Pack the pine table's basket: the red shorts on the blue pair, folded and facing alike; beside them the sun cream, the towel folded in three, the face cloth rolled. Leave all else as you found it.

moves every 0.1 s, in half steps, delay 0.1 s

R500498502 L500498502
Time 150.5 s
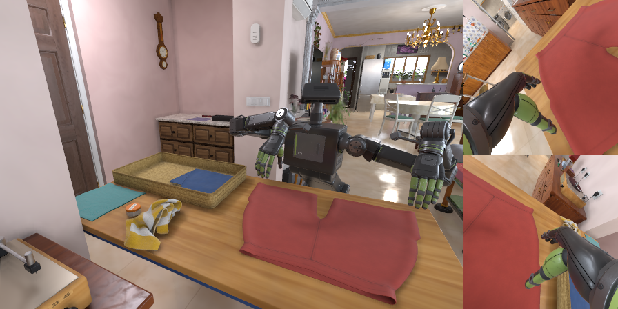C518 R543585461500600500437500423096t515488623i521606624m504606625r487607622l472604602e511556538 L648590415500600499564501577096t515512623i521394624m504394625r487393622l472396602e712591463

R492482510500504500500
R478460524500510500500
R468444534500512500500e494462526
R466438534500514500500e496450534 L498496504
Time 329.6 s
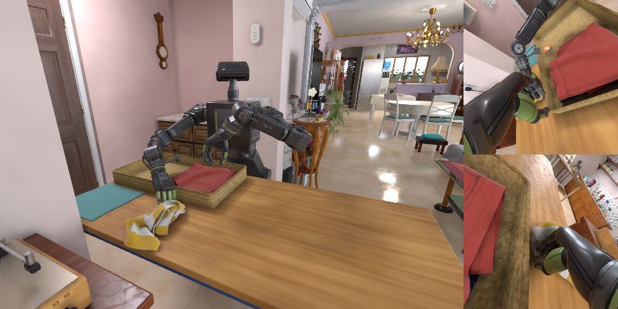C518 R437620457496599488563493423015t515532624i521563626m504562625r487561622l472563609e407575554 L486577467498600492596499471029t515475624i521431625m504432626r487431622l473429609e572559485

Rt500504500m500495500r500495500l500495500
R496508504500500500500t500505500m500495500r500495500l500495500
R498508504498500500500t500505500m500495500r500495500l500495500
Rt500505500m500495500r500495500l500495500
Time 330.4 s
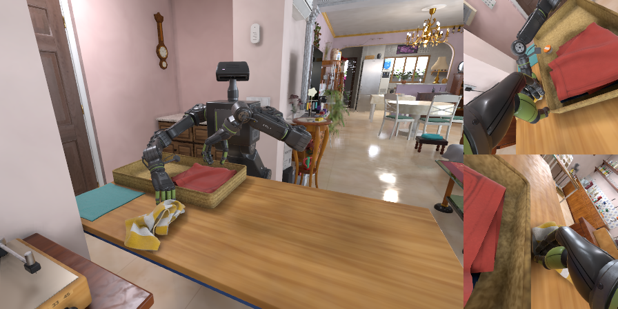C518 R437620457498599486563490423000t515541625i521561625m504550626r487549622l472551609e406576555 L486577467498600492596499471029t515475624i521431625m504432626r487431622l473429609e572559485

Rt501514494i500493498m500496497r500501500
Rt503524489i499487496m501493496r500501500l500501500
Rt504530484i499483493m501491494
Rt503524487i499485494m501492496
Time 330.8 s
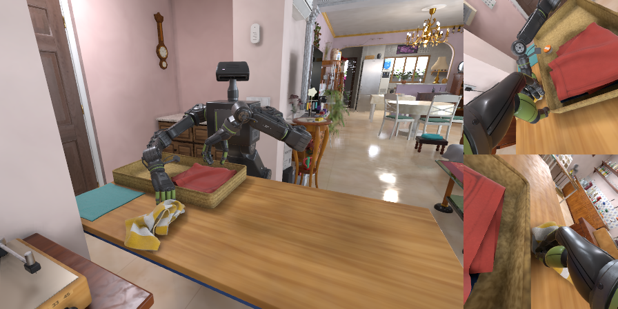C518 R437620457499599486563490423000t516550622i521558625m504548625r487549622l473551609e406577555 L486577467498600492596499471029t515475624i521431625m504432626r487431622l473429609e572559485

hold
hold
R494506506
R488504508
R482504510
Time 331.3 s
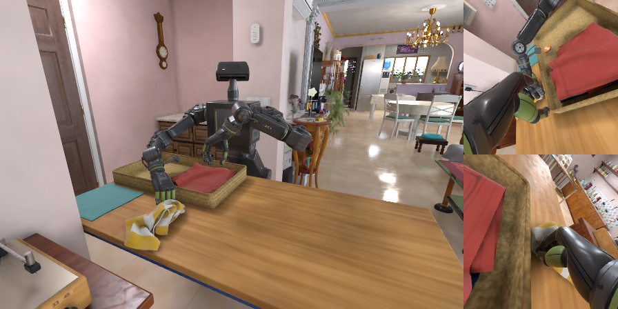C518 R437620457499599486563490423000t515552622i521559625m504546624r487549622l472551609e406577555 L486577467498600492596499471029t515475624i521431625m504432626r487431622l473429609e572559485

R480504512
R480504512
R480504510
R480502510
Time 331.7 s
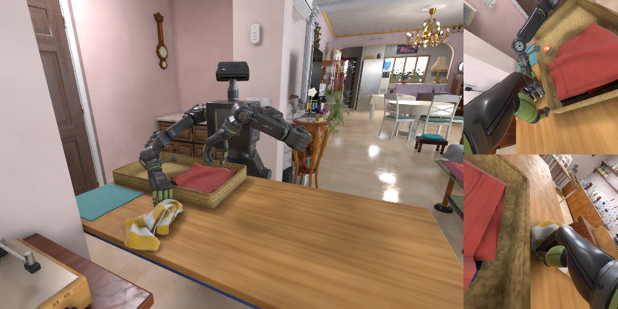C518 R433620459499599486563490423000t515552622i521559625m504546624r487549622l472551609e404577556 L486577467498600492596499471029t515475624i521431625m504432626r487431622l473429609e572559485

R480502510
R480504510
R480502510
R478502512
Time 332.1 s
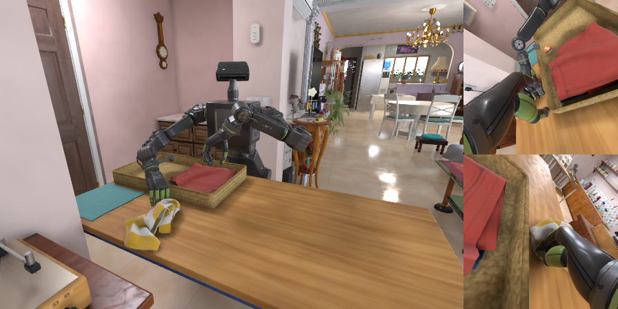C518 R430620460499599486563490423000t515552622i521559625m504546624r487549622l472551609e403577558 L486577467498600492596499471029t515475624i521431625m504432626r487431622l473429609e572559485

R480502512
R484502508
hold
hold
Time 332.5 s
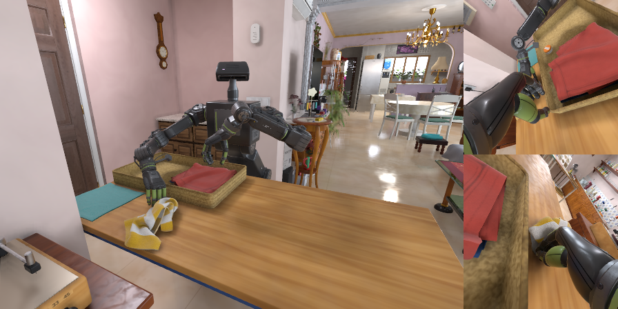C518 R427620461499599486563490423000t515553622i521559625m504546624r487549622l472551609e401577560 L486577467498600492596499471029t515475624i521431625m504432626r487431622l473429609e572559485

hold
R496492504502496502500
R498480504504492504500
R500472502502490504500
R502470502502490504500
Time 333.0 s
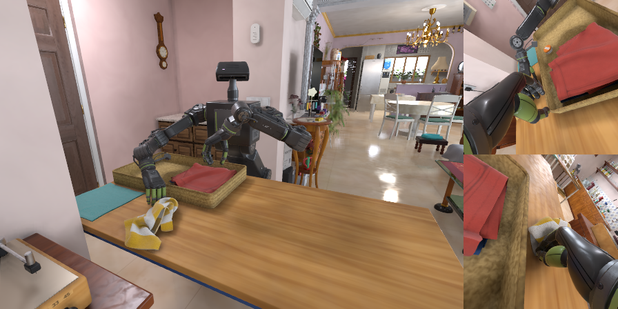C518 R426619461498599488565492425000t515553622i521559625m504546624r487549622l472551609e402576559 L486577467498600492596499471029t515475624i521431625m504432626r487431622l473429609e572559485

R500470502502490502500
R500468502502490502500
R500470502504492504500t503521488m501496497r500502500l500502500
R502472502504492504500
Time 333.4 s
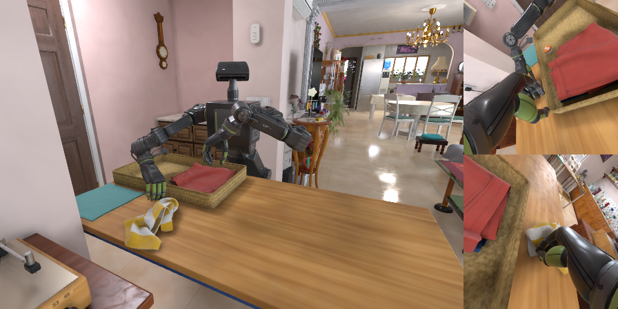C518 R426613461496599489571495430000t515553622i521559625m504546624r487549622l472551609e402572556 L486577467498600492596499471029t515475624i521431625m504432626r487431622l473429609e572559485

R502484502502494502500t503518490i499485494m501497497r500502500
R500492502t501509495i500490497m500499499
Rt500500498i500495499m499501500
Rt499493501i501499500m499502501
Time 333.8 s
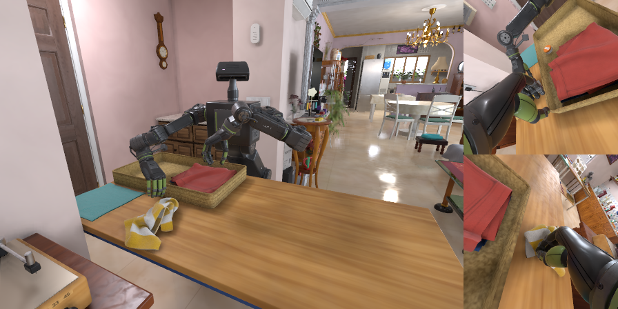C518 R427609461495599490574497433000t516553621i521560625m505547624r487551622l472553609e403569554 L486577467498600492596499471029t515475624i521431625m504432626r487431622l473429609e572559485

hold
Rt498489503i500507502m500500499r500499499
Rt498477505i499520504m501493486r502492492l502497497
Rt496456504i497532501m502491467r503483472l508486485
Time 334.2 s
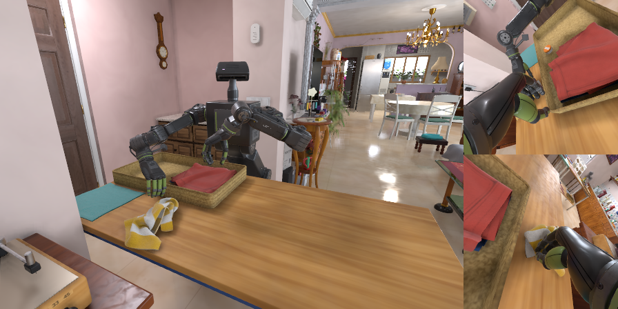C518 R426609461495599490574497432000t516548622i522561626m504547624r487550621l472553609e403569555 L486577467498600492596499471029t515475624i521431625m504432626r487431622l473429609e572559485

Rt497454501i495532497m502497458r503488455l509483466
Rt500461497i495522496m501504467r501497458l504490459
Ri497519495r500505477l500499469
Rt501488497i498512496r499503492l499503486
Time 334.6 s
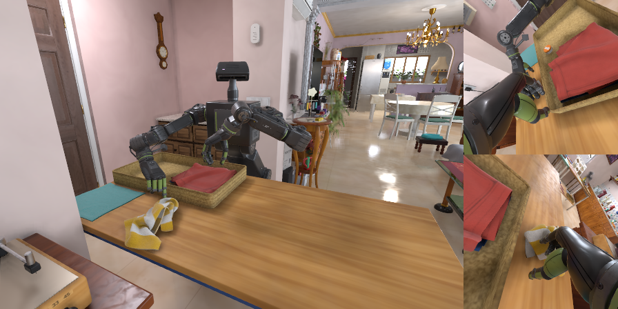C518 R426609461495599490574497432053t513499625i517594627m506541580r491535576l481535576e403569555 L486577467498600492596499471029t515475624i521431625m504432626r487431622l473429609e572559485

Rm500501498l500501496
hold
Rt501499500r500501499l500500499
R500498502498498500500t501516502i500490501r500502497l500502497
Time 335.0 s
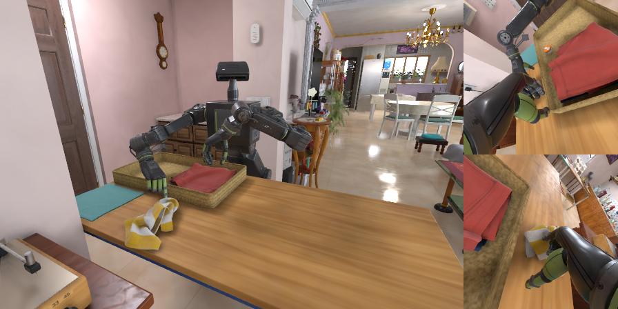C518 R426609461495599490574497432070t514488623i515602625m506544574r490538569l479537562e403569555 L486577467498600492596499471029t515475624i521431625m504432626r487431622l473429609e572559485

R502500502498496500500t501518502i500489501
R504502502498492502500t500515501i500490500
R504504502496490502500t500510500i500492499
R504502502496492500500t500511500i500491500
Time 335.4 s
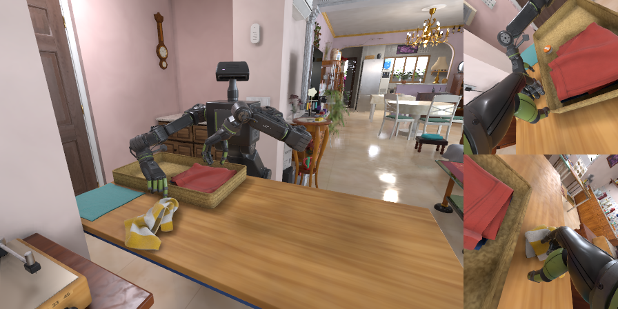C518 R427610461495599489576497435049t515504625i515591626m506544574r490540566l479539559e403570554 L486577467498600492596499471029t515475624i521431625m504432626r487431622l473429609e572559485

R502502502498492500500t500512500i500489500
R504502502498492502500t500502500i500498500
R504502502496492502500t500510499i500489499m500500498r500500499l500500499
R504502502496492500500t500502500i500496500m500499500r500500501l500499500
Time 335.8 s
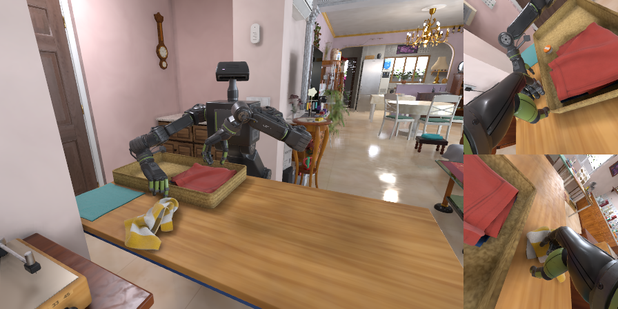C518 R428611461495599487580496440032t515515625i515581626m506544574r490540566l479539559e404570554 L486577467498600492596499471029t515475624i521431625m504432626r487431622l473429609e572559485

R504502502496492500500m500500501r500500501
R504502502496490502500m500500501l500500501
R504502500498490502500
R504502500498492500500
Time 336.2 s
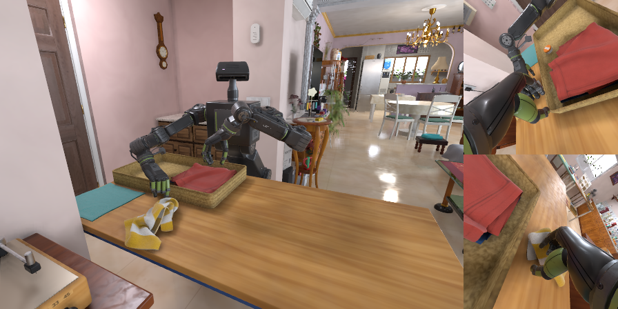C518 R429612461495598484584495446028t515517625i515576626m506543574r490540566l479539560e405571554 L486577467498600492596499471029t515475624i521431625m504432626r487431622l473429609e572559485

R504502502496492500500
R502504504496492502500
R502502502498492502500
R504502502498492500500
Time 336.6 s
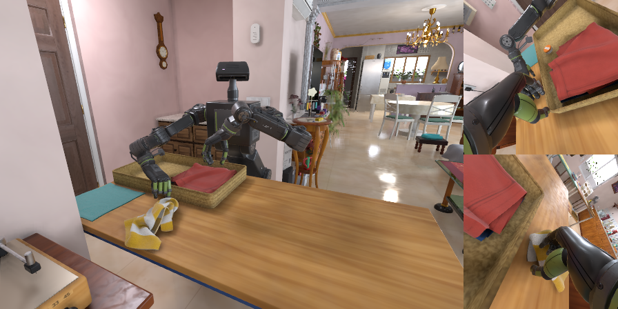C518 R429613460495598481587495451028t515517625i515576626m506544574r490540567l479539560e406572553 L486577467498600492596499471029t515475624i521431625m504432626r487431622l473429609e572559485

R504502502496492500500
R504502504496492500500
hold
R500498502
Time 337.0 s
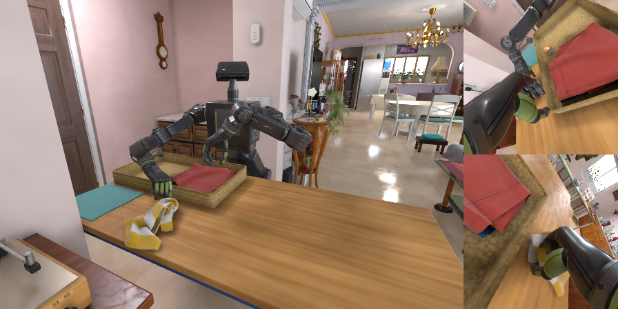C518 R430614460496598479590494457028t515517625i515576626m506544574r490540567l479539560e407572553 L486577467498600492596499471029t515475624i521431625m504432626r487431622l473429609e572559485

hold
hold
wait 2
R500500504
R500506504
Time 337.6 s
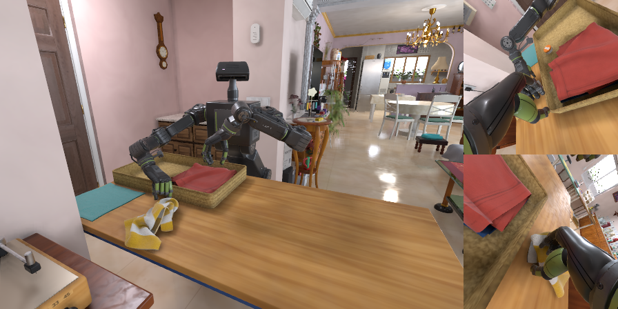C518 R430614460496598479590494457028t515517625i515576626m506544574r490540567l479539560e407572552 L486577467498600492596499471029t515475624i521431625m504432626r487431622l473429609e572559485

R500508504
R500508502
R500508502
R500508504
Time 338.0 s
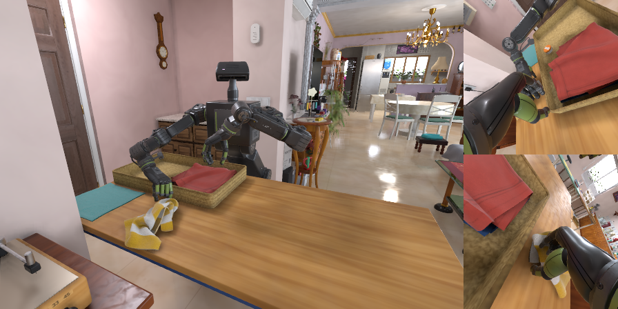C518 R430616460496598479590494457028t515517625i515577626m506544574r490540567l479539560e407573553 L486577467498600492596499471029t515475624i521431625m504432626r487431622l473429609e572559485

R500506504
R500508504
R500508504
R500508504
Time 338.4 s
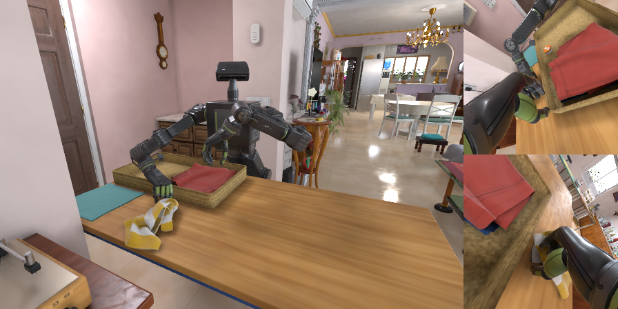C518 R430618460496598479590494457028t515517625i515577626m506544574r490540567l479539560e407574553 L486577467498600492596499471029t515475624i521431625m504432626r487431622l473429609e572559485

R500508504i500499500
R500498502
hold
hold
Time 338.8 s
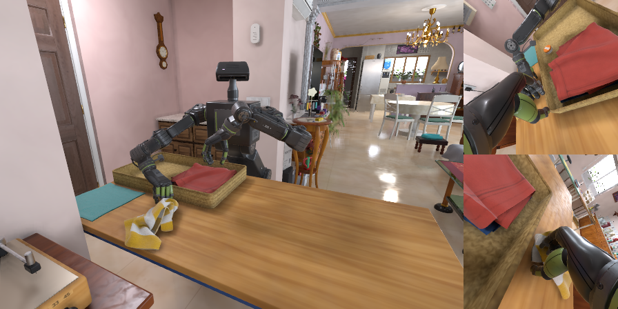C518 R431618460496598478590494457028t515517625i515576626m506544574r490540567l479539560e407575553 L486577467498600492596499471029t515475624i521431625m504432626r487431622l473429609e572559485

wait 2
Ri500499499
hold
R500500504
R500502504
R498504504
hold
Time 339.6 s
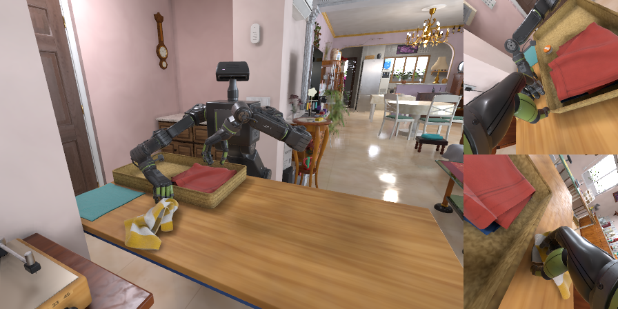C518 R431618460496598478590494457028t515517625i515576625m506544574r490540567l479539560e407575553 L486577467498600492596499471029t515475624i521431625m504432626r487431622l473429609e572559485

R498504502i501499501
hold
hold
R500504504
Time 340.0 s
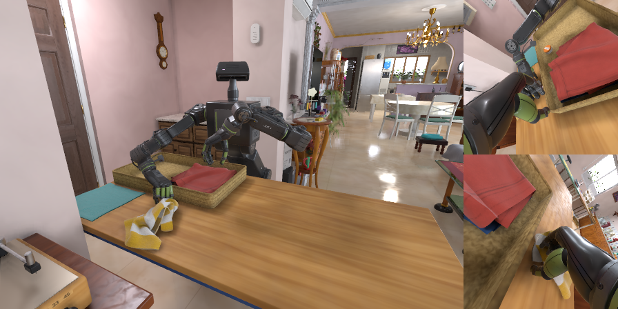C518 R430619460497598478590494457028t515517625i515576625m506544574r490540567l479539560e408575553 L486577467498600492596499471029t515475624i521431625m504432626r487431622l473429609e572559485

hold
R500504504502500502500
hold
hold
R498506504500500498500
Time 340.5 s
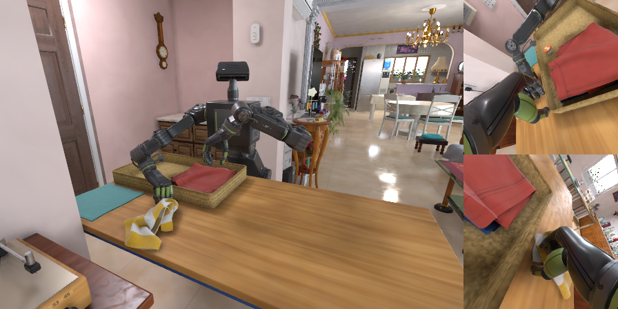C518 R431619460496598478590494457028t515517625i515576625m506544574r490540567l479539560e408575553 L486577467498600492596499471029t515475624i521431625m504432626r487431622l473429609e572559485

R498506504498500494500
R496508504496500490500
R496510504496500490500
R498508504498500494500
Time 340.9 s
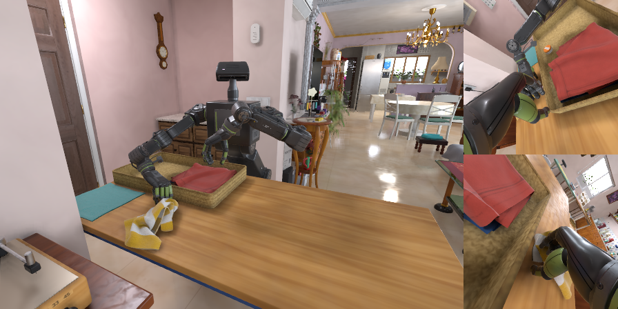C518 R430619460502597476589487457028t515517625i515576625m506544574r490540567l479539560e407576554 L486577467498600492596499471029t515475624i521431625m504432626r487431622l473429609e572559485

hold
hold
R502508502500500498500t500509500i500491500
R504508502500498494500t500513500i500488500
R506510500498498494500i500487500
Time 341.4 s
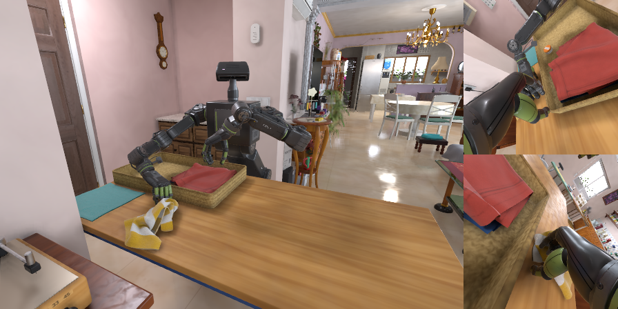C518 R430619460504597475589485457027t515517625i515575626m506544574r490540567l479539560e407577554 L486577467498600492596499471029t515475624i521431625m504432626r487431622l473429609e572559485

R506510500498500494500t501503499i501494499
R504510502498500494500t502514496i503482495m500500498r500500498l500500498
R502510502498500494500t503525491i505473490m500500497r500500497l501500497
R504510502498500494500t504530488i506469487m500500497
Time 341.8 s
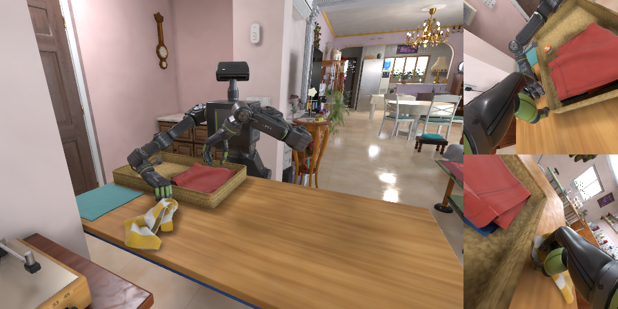C518 R432619459509596473588479458011t514529624i515566625m506544574r490540566l478539560e408579554 L486577467498600492596499471029t515475624i521431625m504432626r487431622l473429609e572559485

R502508502498500494500t503520491i504477490m500500497r500500497l501501497
R502506502498500494500t502513494i502484493m500500497r500500497
R504506500498500496500t502512495i502486494m500500497r500500497l500500498
Rt502511496i502487495m500500497r500500497l500500498
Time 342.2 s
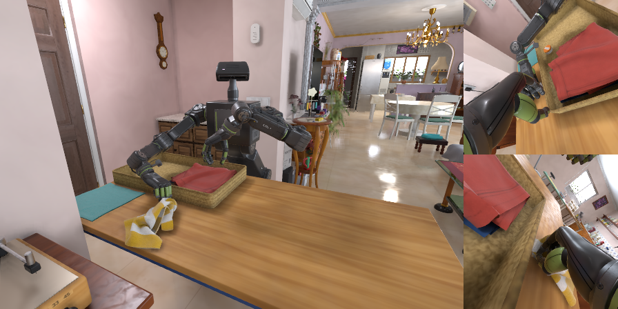C518 R433620459514595471587474459000t515544619i517551621m506544570r490540562l479540556e409580554 L486577467498600492596499471029t515475624i521431625m504432626r487431622l473429609e572559485

R504508502500500498500t501507498i498491496m500500497l500500498
Rt500504500i494497499m500500497r500501497l500501498
Rt502501501i499498500m500500497l500501498
Rt502499501i500500501r500501498l500501498
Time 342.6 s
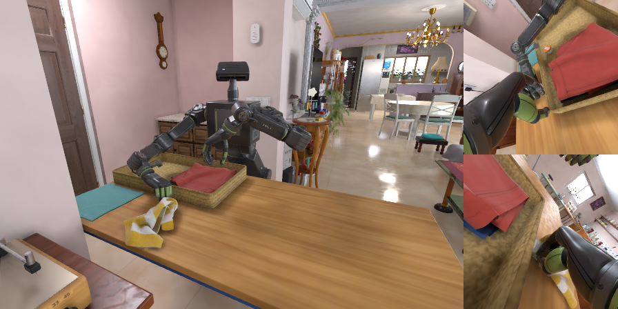C518 R434620459516594470587472459000t514542621i517551622m506544566r490540559l479540553e409580554 L486577467498600492596499471029t515475624i521431625m504432626r487431622l473429609e572559485

Rt502498501i500501501m500501498r500501499
Rt502497501i500502501m500501501r499502500l500500501
Rt501496502i499503502m500500502r499501501
R500506502502500502500t501493502i499507502m500499503r500500502
R500506502504500504500t501482503i498519503m500498504r500498503l501499504
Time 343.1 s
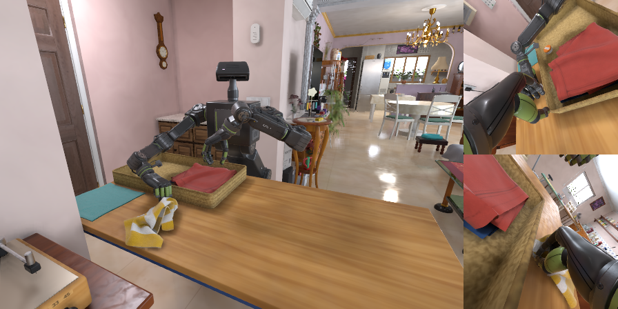C518 R434620459516594470587472459000t514540622i517552623m506544565r490542558l478541553e409580554 L486577467498600492596499471029t515475624i521431625m504432626r487431622l473429609e572559485

R500508502504502506500t501471502i499525502m500498505r500499507l500500504
R500506502504502506500t500470501i498528502m500500507r500499506l501498505
R498508502506502506500t501469500i499526499
R496508502506502504500t502471499i500520498r500500502l501499503
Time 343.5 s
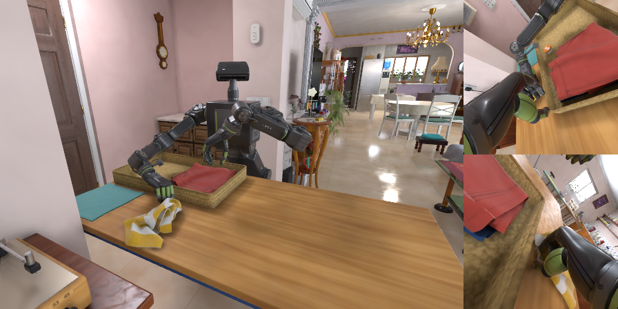C518 R434619458513595472587476458017t514526624i516575626m506542571r490540564l478540557e409579554 L487577467498600492596499471029t515475624i521431625m504432626r487431622l473429609e572559485

R494508504506502504500t503472499i500508499
R494508504506502504500t503475498i500498500l500500501
R496508504504502504500
R496508504504502504500t506486498
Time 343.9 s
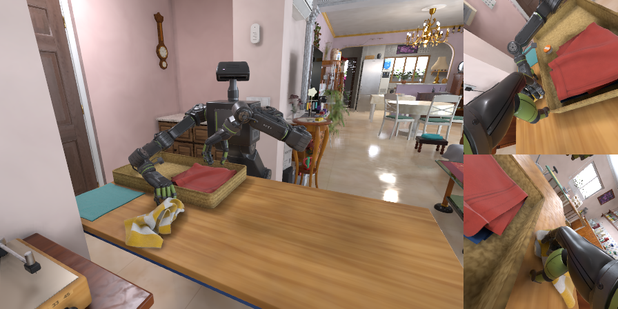C518 R434619458509597476587481456047t514505623i515591625m506543574r490540566l479539560e410577552 L487577467498600492596499471029t515475624i521431625m504432626r487431622l473429609e572559485

R496506504504502504500t505492499i500498500
R498504504504502502500t504494500
R498502504504502502500t503499500
R498502504504502504500t503503501
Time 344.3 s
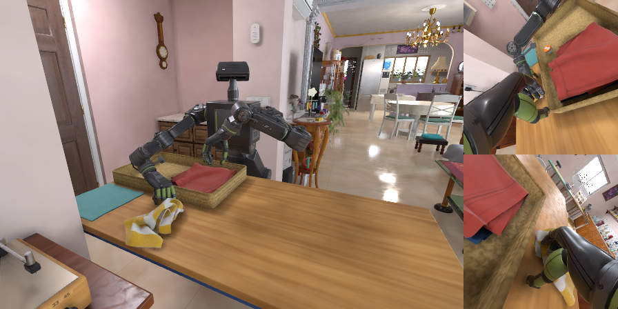C518 R434619458506598479587485454056t516494622i515588625m506543574r490540566l479539560e410576551 L486577467498600492596499471029t515475624i521431625m504432626r487431622l473429609e572559485

R498502504504502504500t504505501i500498501
R500500502504502504500t502509501
R500500502504502504500t501509500
R500498502504502504500t498507500
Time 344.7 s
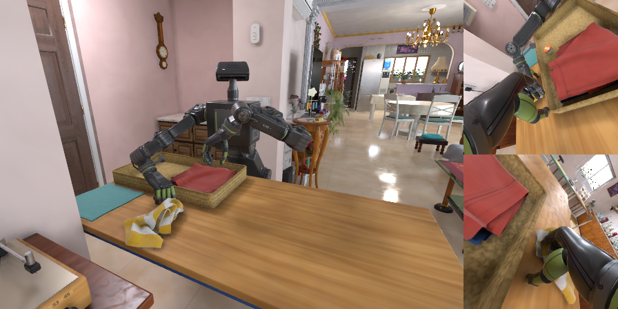C518 R434619458502598482587489452052t519498623i515588626m506543574r490540566l479539560e411575550 L486577467498600492596499471029t515475624i521431625m504432626r487431622l473429609e572559485

R498502502t496505501i500497500
R498506504
R498506504
Ri501497500
